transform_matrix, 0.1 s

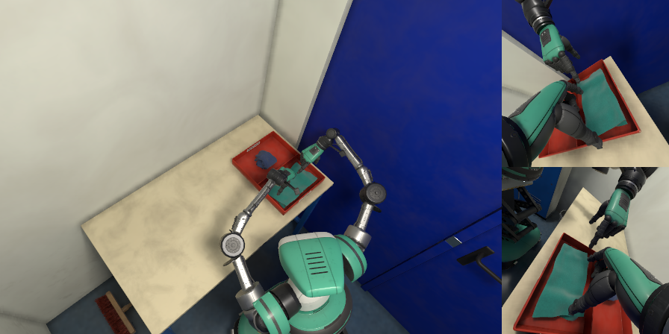R 543 -367 166, 0 2 -100, 0 100 2, 71, tips 15 -12 123, 15 105 124, 7 43 74, -10 40 66, -21 39 60. L 517 -210 168, 0 -2 -100, -28 96 -2, 72, tips 15 13 123, 15 -105 123, 6 -43 74, -10 -40 66, -21 -40 60. Base. Camera 66 444 1481, 40 -36 -84, -55 -83 9
right matrix: -1.000 0.004 -0.001 0.543 0.004 1.000 0.022 -0.367 0.001 0.022 -1.000 0.166; gripper: 0.071; thumb: 0.015 -0.012 0.123; index: 0.015 0.105 0.124; middle: 0.007 0.043 0.074; ring: -0.010 0.040 0.066; little: -0.021 0.039 0.060
left matrix: -0.960 -0.281 -0.002 0.517 -0.280 0.960 -0.023 -0.210 0.008 -0.022 -1.000 0.168; gripper: 0.072; thumb: 0.015 0.013 0.123; index: 0.015 -0.105 0.123; middle: 0.006 -0.043 0.074; ring: -0.010 -0.040 0.066; little: -0.021 -0.040 0.060
base: 0.000 0.000 0.000

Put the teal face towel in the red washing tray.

done
